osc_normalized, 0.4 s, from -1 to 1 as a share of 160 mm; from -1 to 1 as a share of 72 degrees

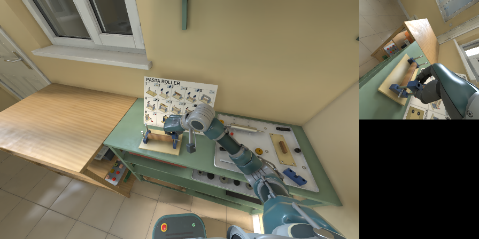R 467 -1 145, 32 -5 -94, 25 97 3, 13, tips 15 33 124, 24 61 126, 6 61 125, -10 43 56, -22 42 51. Base. Head -3 48. Camera 131 -8 620, 66 -4 -75, -6 -100 0

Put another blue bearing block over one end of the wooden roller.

[0.001, 0.000, -0.021, 0.000, 0.000, 0.000, 1.00, 0.000, 0.000, 0.000, 0.000, 0.000, 0.000, 0.000, 0.000, 0.000, 0.000, 0.000, 0.000, 0.000, 0.000, 0.000, 0.000, 0.000, 0.000, 0.000, 0.000]
